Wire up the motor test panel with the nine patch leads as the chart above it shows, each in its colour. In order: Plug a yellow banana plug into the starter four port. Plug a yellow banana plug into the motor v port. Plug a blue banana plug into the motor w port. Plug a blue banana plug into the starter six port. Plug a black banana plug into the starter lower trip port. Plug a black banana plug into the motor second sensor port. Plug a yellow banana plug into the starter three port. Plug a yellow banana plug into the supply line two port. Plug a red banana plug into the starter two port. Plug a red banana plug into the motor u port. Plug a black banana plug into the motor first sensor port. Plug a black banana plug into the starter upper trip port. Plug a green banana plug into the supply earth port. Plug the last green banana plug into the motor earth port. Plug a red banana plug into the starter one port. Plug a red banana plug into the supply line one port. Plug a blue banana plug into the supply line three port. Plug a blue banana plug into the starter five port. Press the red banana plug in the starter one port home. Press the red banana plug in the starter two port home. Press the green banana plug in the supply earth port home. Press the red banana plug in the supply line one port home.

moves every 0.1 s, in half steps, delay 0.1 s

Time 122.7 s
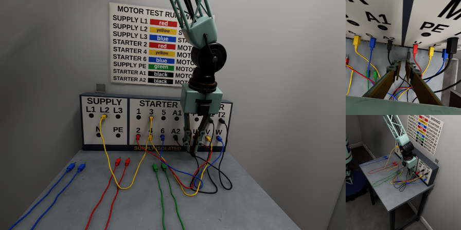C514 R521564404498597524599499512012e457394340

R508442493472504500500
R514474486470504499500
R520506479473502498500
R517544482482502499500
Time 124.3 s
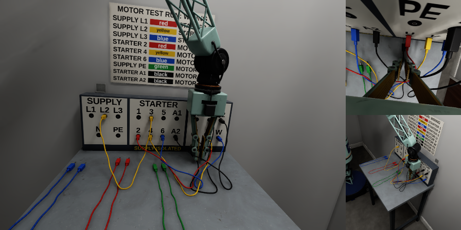C514 R529573400500600504600500510012e460407348

hold
R500512500500512500500
R500522500500520500500
R497526499500518500500
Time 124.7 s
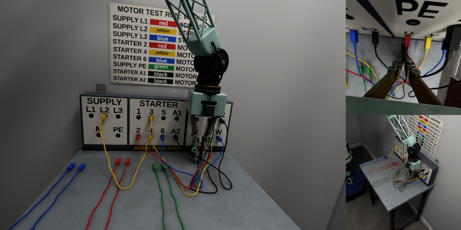C514 R529575400500600504600500502012e460408349

R498516501
R500506500
hold
R499502498500500500488
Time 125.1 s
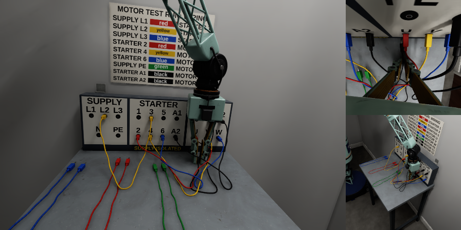C514 R529577400500600504600500499012e460409349

R500502500
hold
hold
hold
hold
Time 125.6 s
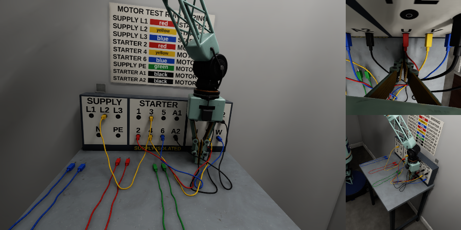C514 R529578400500600504600500499003e461409349

R499498498
R495494487
R491492471
R485492458
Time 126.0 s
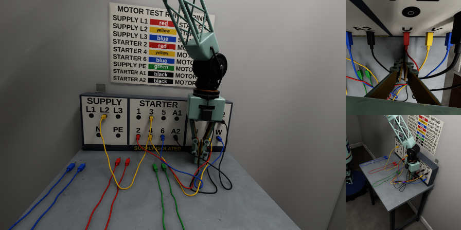C514 R528577398500600504600500499003e460407348

R483496453
R480500452
R484502455
R489502468
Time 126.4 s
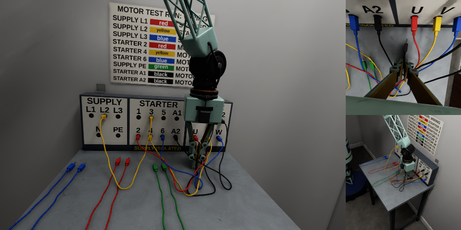C514 R524576388501600504600499499003e460401343

R492506481
hold
hold
hold
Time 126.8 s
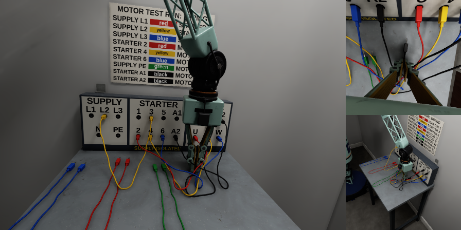C514 R523577386500600504600500499003e460401342

hold
R502500499500500500510
R502500499500500500509
hold
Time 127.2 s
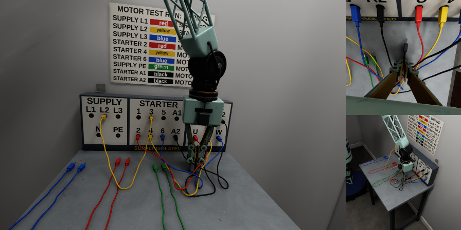C514 R523577386500600504600500499006e460401342

hold
R500496500
R499482498
R500462496
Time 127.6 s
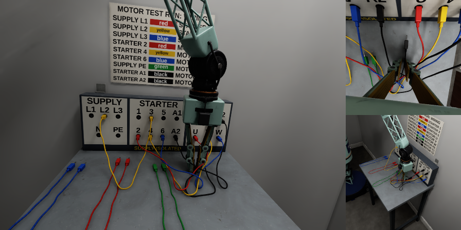C514 R523576386500600504600500499013e460401342

R500436496500498500500
R500422500503494501488
R499430513505484502500
R502450525507472501500
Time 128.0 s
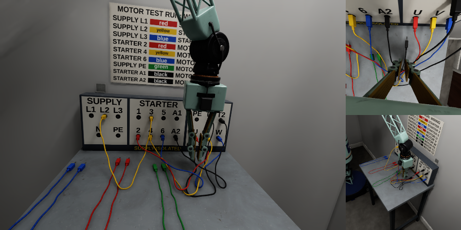C514 R523562386500600506600500504000e456391338

R502476538508466503500
R504490546510468503500
R505508550510474503500
R504524546510478503500
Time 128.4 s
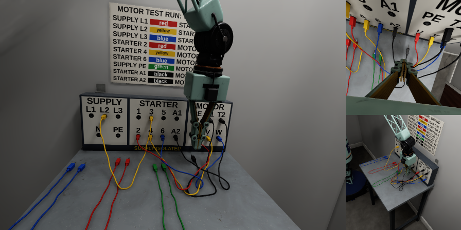C514 R524559395497599511597500526000e456393339

R504544531
R503558514
R499554503502500499500
R499538498502500499521
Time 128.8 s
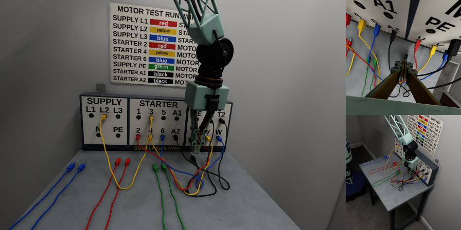C514 R524569399495599513595501531000e459401343

R499522498
R500514500
R500506500
hold
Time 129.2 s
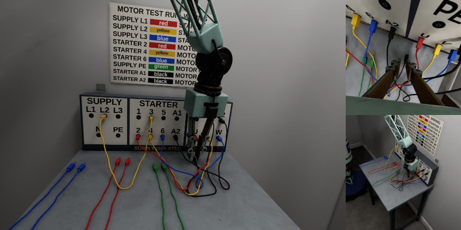C514 R524572399495599513595501531021e461403343

hold
hold
hold
R500482500500502500479
R501460502500504500500
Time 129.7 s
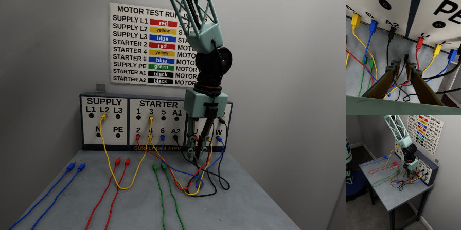C514 R524571399495599513595500531019e460402343

R499436503499508498500
R500428506500510500500
R501438513500510500500
R504460516
